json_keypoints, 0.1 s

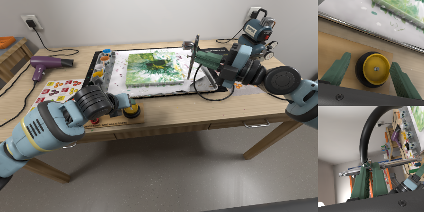R 580 -169 1026, 60 80 2, 0 2 -100, 8. L 593 100 820, 62 -20 -76, 1 -97 25, 70. Base. Head -6 49. Camera 213 -8 1240, 65 -6 -76, -10 -100 0
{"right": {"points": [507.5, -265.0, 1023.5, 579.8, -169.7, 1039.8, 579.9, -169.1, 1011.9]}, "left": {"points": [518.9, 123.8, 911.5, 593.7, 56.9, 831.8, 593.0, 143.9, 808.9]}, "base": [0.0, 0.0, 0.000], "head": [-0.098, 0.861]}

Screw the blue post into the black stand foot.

{"right": {"points": [507.3, -265.0, 1023.8, 579.7, -169.6, 1036.3, 579.8, -169.1, 1016.3]}, "left": {"points": [528.6, 142.2, 919.0, 611.3, 83.8, 840.4, 581.0, 160.1, 803.5]}, "base": [0.2, 0.0, 0.000], "head": [-0.099, 0.860]}
